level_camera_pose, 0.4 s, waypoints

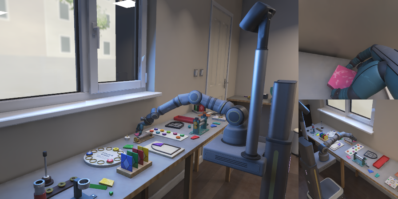R -73 512 1520, -34 93 -17, -43 0 90, 27, tips 13 12 104, 12 67 105, 5 37 55. Base. Camera 524, 0 16 99, 100 -2 0
R482628630466593483457500590027t500500500i500500500m500500500 B500500500

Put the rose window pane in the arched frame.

R481627631466593484457500590012t501515498i501486498m500500498
